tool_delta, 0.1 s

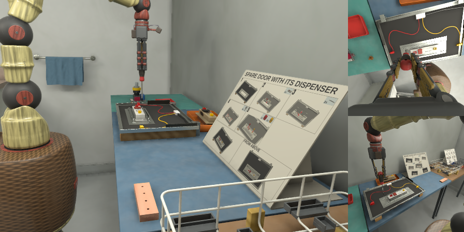R -152 81 1271, 0 100 0, 9 0 -100, 30. Camera 301, 1 25 97, 100 -2 0

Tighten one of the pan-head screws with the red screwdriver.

R499501516500500500470
